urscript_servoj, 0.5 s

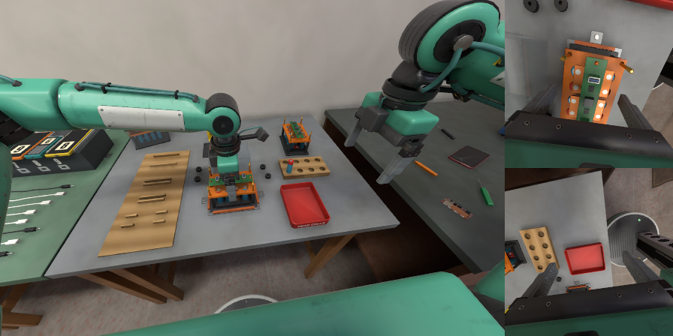R joints 123 68 -89 130 -59 106 -23, 372 -297 215, -1 0 -100, -100 0 1, 110. L joints 109 20 -99 112 105 -81 -1, 463 1 81, 0 0 -100, -100 1 0, 103. Torso joints 524. Base. Head -8 45. Camera 135 -13 457, 70 -10 -71, -14 -99 0
servoj([2.1418, 1.1815, -1.5458, 2.2676, -1.0356, 1.8470, -0.4078]) # right
rq_move(0) # right
servoj([1.8971, 0.3508, -1.7355, 1.9495, 1.8379, -1.4119, -0.0245]) # left
rq_move(16) # left
set_torso([0.524])
set_base([0.000, 0.000, 0.0000])
set_head([-0.1443, 0.7793])

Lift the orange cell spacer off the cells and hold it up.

servoj([2.1421, 1.1821, -1.5456, 2.2684, -1.0353, 1.8470, -0.4074]) # right
servoj([1.9192, 0.3532, -1.7219, 1.9472, 1.8579, -1.4265, -0.0277]) # left
rq_move(80) # left
set_base([0.000, 0.000, 0.0003])
set_head([-0.1415, 0.7792])
